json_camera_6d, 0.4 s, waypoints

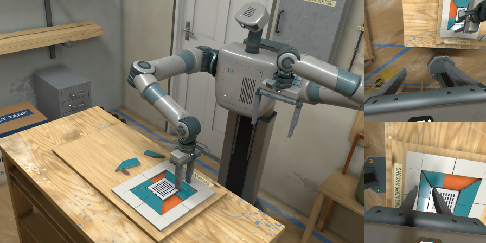R 4 246 1446, -8 86 50, -70 31 -64, 48. L 325 19 1314, -8 86 50, -83 -33 44, 128. Camera 974, 8 -86 -50
{"right": {"position": [0.004, 0.246, 1.446], "rotation": [0.711, 0.398, -0.579, -0.699, 0.310, -0.645], "gripper": 0.048}, "left": {"position": [0.325, 0.019, 1.314], "rotation": [-0.550, 0.382, -0.743, -0.832, -0.333, 0.444], "gripper": 0.128}}

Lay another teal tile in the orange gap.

{"right": {"position": [0.004, 0.239, 1.442], "rotation": [0.711, 0.399, -0.579, -0.699, 0.310, -0.644], "gripper": 0.052}, "left": {"position": [0.325, 0.019, 1.315], "rotation": [-0.550, 0.381, -0.744, -0.832, -0.332, 0.445], "gripper": 0.128}}
